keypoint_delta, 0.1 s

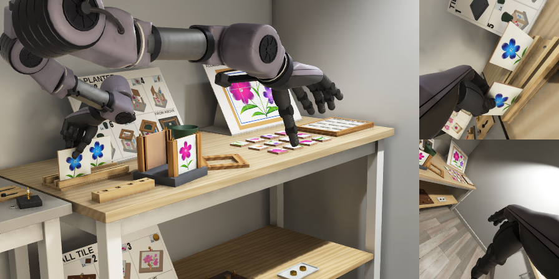R 167 221 1151, 35 92 18, 45 -33 83, 96, tips 15 -12 123, 26 105 124, 5 106 125, -16 106 122, -40 102 103. L -382 402 1740, -39 89 -23, 63 8 -78, 0, tips 15 -39 124, 21 -54 126, 5 -53 124, -11 -40 60, -27 -38 55. Base. Camera 494, -1 21 98, 100 3 0

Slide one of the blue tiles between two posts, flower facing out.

R500500500t500500500i500500500m500500500r500500500l500500500 L500498500503500497497499504t505467483i498519491m500514491r500499497l500500498
